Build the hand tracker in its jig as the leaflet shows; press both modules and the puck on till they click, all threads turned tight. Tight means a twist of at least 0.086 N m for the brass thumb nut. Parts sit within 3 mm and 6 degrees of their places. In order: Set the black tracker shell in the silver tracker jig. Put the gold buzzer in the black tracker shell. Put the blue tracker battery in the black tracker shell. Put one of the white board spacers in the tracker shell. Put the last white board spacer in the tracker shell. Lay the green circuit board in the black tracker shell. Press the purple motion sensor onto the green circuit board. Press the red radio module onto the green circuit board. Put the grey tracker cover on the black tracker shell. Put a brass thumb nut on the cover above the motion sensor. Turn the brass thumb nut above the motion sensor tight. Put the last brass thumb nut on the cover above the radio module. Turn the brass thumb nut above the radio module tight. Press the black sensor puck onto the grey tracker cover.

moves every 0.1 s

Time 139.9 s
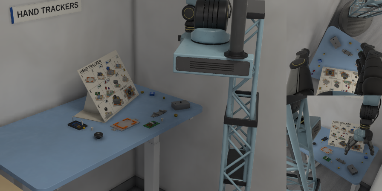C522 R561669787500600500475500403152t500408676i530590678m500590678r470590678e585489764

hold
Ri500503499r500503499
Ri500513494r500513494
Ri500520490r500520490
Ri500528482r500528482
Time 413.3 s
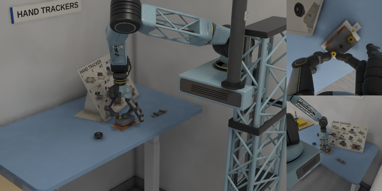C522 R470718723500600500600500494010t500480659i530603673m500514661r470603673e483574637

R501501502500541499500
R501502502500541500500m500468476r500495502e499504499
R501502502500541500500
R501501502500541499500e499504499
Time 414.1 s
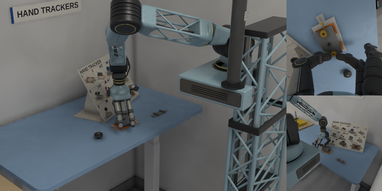C522 R469718723500600500536500407010t500481659i530599675m500514661r470595676e483575636

R502501502500502500500
hold
Rt500519488m500472480
R502501502500498500500t500508496m500487493
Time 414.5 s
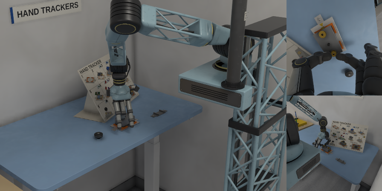C522 R469718723500600500534500406010t500481659i530599675m500514661r470595676e483575636

R502501502500497500500t500499500m500499500
R502500502500494500500m500501500
R502499502500490500500t500499500
R501498502500478500500t500498500m500502500e500500499
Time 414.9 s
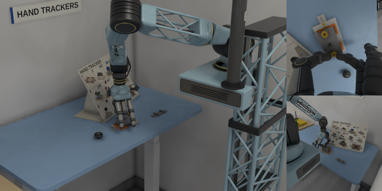C522 R469718724500600500545500410012t500480659i530599675m500515661r470595676e483574637

R501498501500466500500t500497500m500503500
R501499500500460500500t500494500i500506497m500507500r500507497e500500500
R501500501500459500500t500497499i500514491m500505499r500518490
R501500501500459500500t500499499i500514491r500520488e500499500
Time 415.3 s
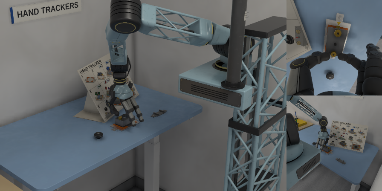C522 R470718724500600500587500450021t500476658i530607670m500521661r470606671e483574637

R500500501500459500500i500512491r500518488
R500500500500459500500i500513490r500513490e500499500
R500499501500459500500t500501500i500511491r500510493
R500500500500459500500r500506495e500499501
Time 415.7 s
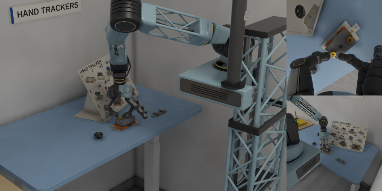C522 R470718724500600500600500509021t500477658i530622659m500521660r470622659e483573637

R500500501500459500500e500500500
R500500500500459500500e500500500
R500500500500459501500i500501499r500501499e500498502
R500500500500459501500
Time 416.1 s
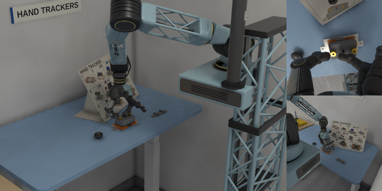C522 R470718724500600500576500565021t500477658i530624657m500521660r470624657e483573638

R500500501500459500500e500498502
R500499500500459500500e500500501
R500500500500459500500
R500500500500459500500e500499502
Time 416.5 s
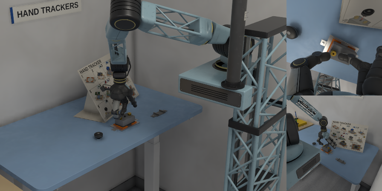C522 R469718724500600500525500597021t500477658i530625657m500521660r470624657e483572639

R500501500500460500500
R500501500500465500500e499501503
R500501500500474500500
R500502501500485500500
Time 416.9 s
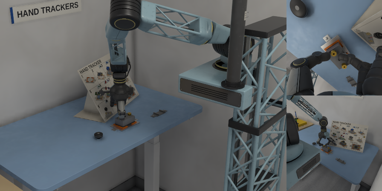C522 R469718724500600500479500598021t500477658i530625657m500521660r470624657e483571639

R500501500500494500500
hold
hold
Rm500499500
R500500501500502500500t500504500m500496500
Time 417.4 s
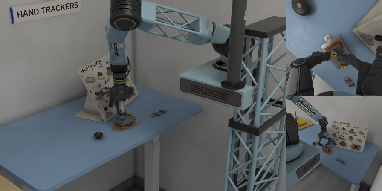C522 R469719724500600500476500597021t500477658i530625657m500521660r470624657e483571640

R500500501500503500500t500505500m500495500
R500500500500504500500m500495500
R500500500500507500500t500499500m500495500e500503499
R500501501500513500500m500495500
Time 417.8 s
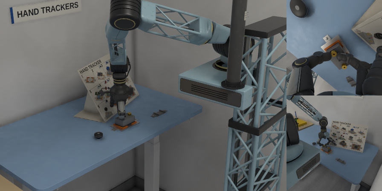C522 R469719724500600500483500599012t500480658i530625657m500516660r470624657e483572640

R500501501500521500500m500495500e499504500
R501500500500530500500t500503498i500499501m500495497r500500501
R501500500500537500500t500512494i500495505m500484490r500495504e500502498
R501500500500541500500t500519489i500493506m500474481r500493506
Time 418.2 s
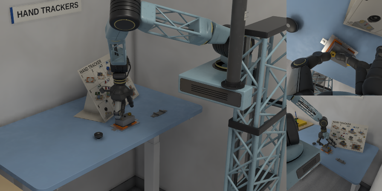C522 R469719724500600500525500597011t500479658i530624658m500513660r470624658e482572639

R500500500500541500500t500521487i500493506m500471477r500493506e500503498
R501501500500541500500t500523486i500492506m500469476r500492506
R501501500500541500500i500492506m500468476r500492506e500503497
R500501500500541500500i500492506r500492506
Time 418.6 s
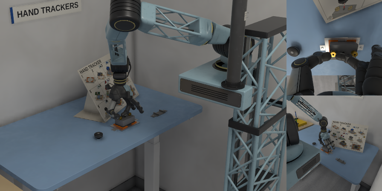C522 R470719724500600500576500565010t500480658i530614665m500513661r470614665e482573639

R500501501500541499500i500492505r500492505e499504497
R500501501500541499500i500492505r500492505
R500501501500541500500i500493504r500492505e500503497
R501501501500541500500i500492504r500492505
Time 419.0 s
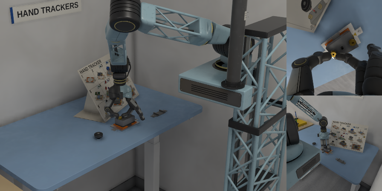C522 R470719724500600500600500510010t500480659i530605671m500514661r470605671e483573638

R500501501500541499500r500492504e500502497
R500501501500541499500i500494503r500495502
R500502501500542499500i500494503r500497501e499504498
R500502501500542500500r500497501
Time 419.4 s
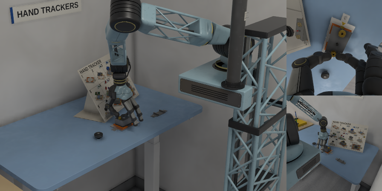C522 R469719723500600500587500451010t500480659i530598675m500514661r470597675e483574637

R500501502501542500500e499505499
R500501502500542499500
R500502501500541499500e499504499
R499502501500528500500
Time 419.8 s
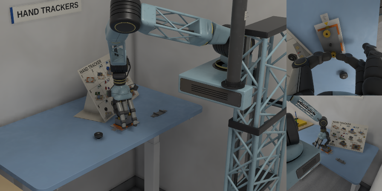C522 R469719724500600500544500410010t500481659i530595676m500514661r470595676e483574637

R499502501500512500500
hold
hold
Rt500518488m500471480
Rt500508496m500486493
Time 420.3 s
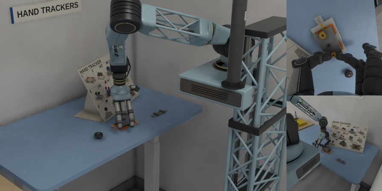C522 R469719723500600500534500406010t500481659i530595676m500514661r470595676e483574637

R499501502t500499500m500499500
Rm500501500
Rt500499500
Rt500498500m500501500
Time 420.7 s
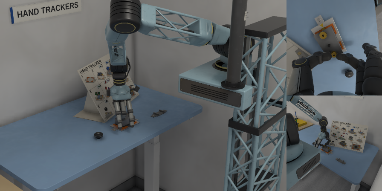C522 R469719724500600500534500406012t500480659i530595676m500516661r470595676e482574637

R500501500t500497500m500502500
Rt500494500i500507497m500506500r500507497
Rt500493499i500517491m500511499r500518490
Rt500491500i500517490m500512499r500520488
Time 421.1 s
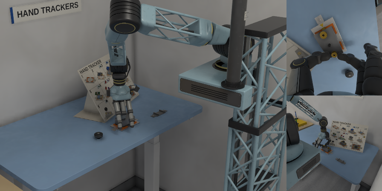C522 R469719724500600500534500406022t500475659i530602674m500521661r470602673e482574637

Rt500489501i500515490m500511499r500518488
Rt500489501i500512491m500510499r500514490
Rt500489505i500512490m500509504r500509493
Rt500494503i500509493r500506495
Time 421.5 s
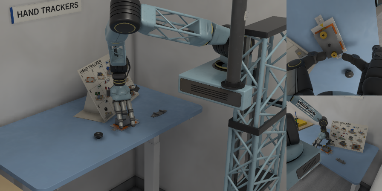C522 R469719724500600500534500406046t500464660i530619662m500534661r470622659e482574637

Rt500496503m500504504
hold
hold
R500499500
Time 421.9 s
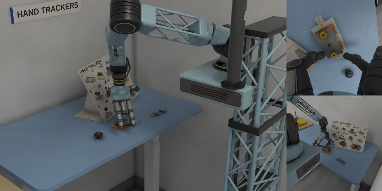C522 R469719724500600500534500406054t500460663i530624657m500538665r470624657e482574637

R500497500
R500492500i500500499
R499488499501499501500e505493494
R496488494502494505500i500501499e508490489
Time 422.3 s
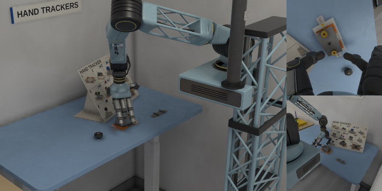C522 R469715723499600501536501407054t500460663i530621660m500538665r470624657e484572636

R492490488504486510500i500505496
R488494483506477512500i500505496
R485497481507471510500i500503497e512500476
R483499479507467507500e511508471
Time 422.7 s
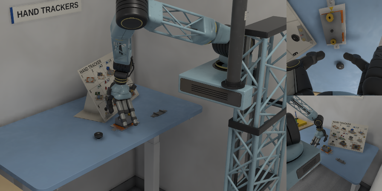C522 R463713716483598505565515426054t500460663i530624658m500538665r470624657e489568628

R482501477507464503500e510512472
R481503477506463501500i500503497e509513473
R480504477506463499500e508516476
R479506477506463497500e507516479
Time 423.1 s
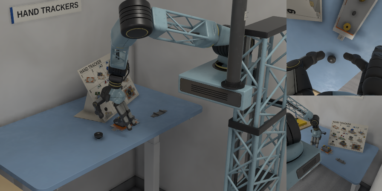C522 R454714706480598504594520472054t500460663i530622659m500538665r470624657e493574617

R478507476504463494500e505517482
R479509478502468490500e501517490
R482510482500476487500e496517498
R486510487499485487500
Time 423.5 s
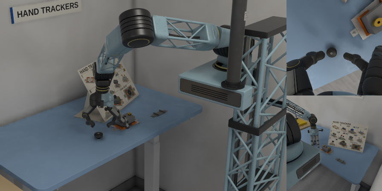C522 R447718697495600501599505515054t500460663i530623659m500538665r470624657e493581612

R491511492499493491500
R496510496499498495500
R499508499
R500505500
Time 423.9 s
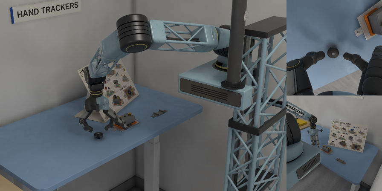C522 R445722695502600500598498518054t500460663i530623659m500538665r470624657e491586613

hold
hold
R500499500
hold
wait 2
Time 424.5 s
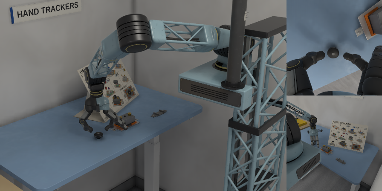C522 R445722695502600500598498518054t500460663i530623659m500538665r470624657e491586613

R500502498t500503495i500502498m500496495
R500504495t500505495m500495495
R500506495m500495496
R500507497m500496499
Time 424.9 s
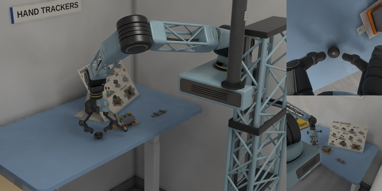C522 R445724693502600500598498518045t500465658i530622660m500533660r470624657e491587613

R500508498m500495500e500508497
R500508499t500501500m500495500
R500506499t500502501m500495500
R500504501m500495500
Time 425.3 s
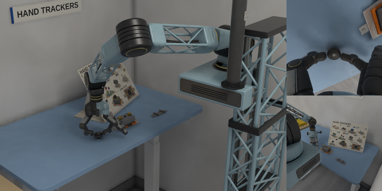C522 R445727693502600500598498518038t500466658i530622660m500527660r470624657e491590612

Rt500505500m500495500
Rt500506500m500501500
Rt500503499m500497499
Ri500501499m500494498r500497502
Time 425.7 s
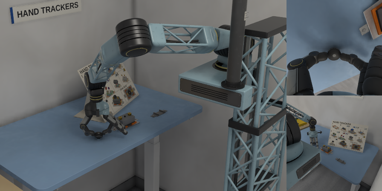C522 R445727693502600500598498518034t500469658i530621660m500527660r470624657e491590613

Rt500501499i500500499r500496503
R500500500t500502499i500499500m500493498r500495504
R500498500m500494498r500496504
R500495500t500503499i500502498m500494498r500496503
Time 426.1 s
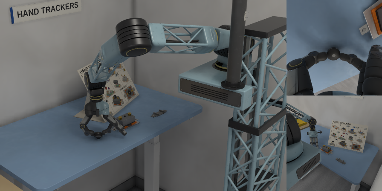C522 R445727693502600500598498518034t500468658i530616665m500525660r470620661e491590613

R500492500t500505499i500503497m500492497r500496503
R500489500
R500488500t500506498i500503497m500491496r500497502
R500487500t500506498i500504497m500490496r500496503e504494496
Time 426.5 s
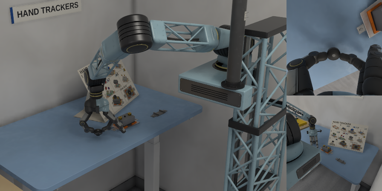C522 R445722693502600500598498518033t500469658i530613666m500525660r470615665e492586612

R500490501t500507497i500504497m500489495
R501494501i500503497m500488495r500496502
R501497501
Rt500508497i500500499m500486494r500497502
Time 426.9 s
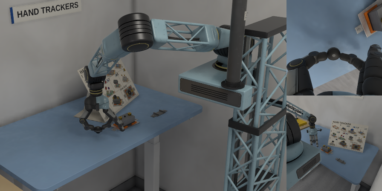C522 R445720693502600500598498518033t500469658i530612667m500525660r470610667e492585612

hold
R500500500t500509497i500504497m500485493r500498502
R500499500t500510496i500504497m500484492r500498502
R501493501500500501500m500483492
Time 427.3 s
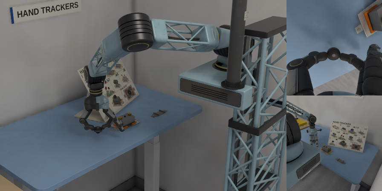C522 R445720693502600500598498518033t500469658i530611668m500525660r470609669e493585612

R503487503501501503500t500511496i500504497r500499500
R507483507501502508500m500482491
R511481511501503514500t500512495m500481490e510474498
R518480518502506517500e510474499
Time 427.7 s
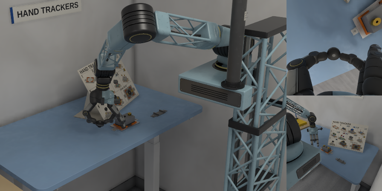C522 R448712697487599501598513515033t500469658i530612667m500525661r470608669e495577611

R524480523502509518500m500479490e507471506
R528481530501513513500t500513494i500502498m500479489r500499501e500464523
R532483536500515505500
R533488540498516498500t500514494m500477488r500498501e491480530
